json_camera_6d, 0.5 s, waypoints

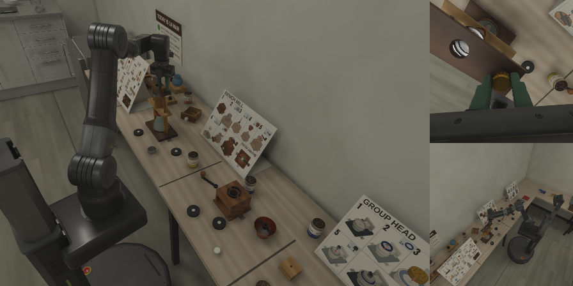R -259 -279 1349, -7 77 64, 96 22 -16, 27. Base. Camera 982, 7 -77 -64
{"arm": {"position": [-0.259, -0.279, 1.349], "rotation": [0.269, -0.603, 0.751, 0.961, 0.224, -0.165], "gripper": 0.027}, "base": [0.000, 0.000, 0.000]}

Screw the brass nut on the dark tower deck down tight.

{"arm": {"position": [-0.259, -0.278, 1.350], "rotation": [0.971, -0.096, 0.217, 0.228, 0.634, -0.739], "gripper": 0.000}, "base": [0.000, 0.000, 0.000]}
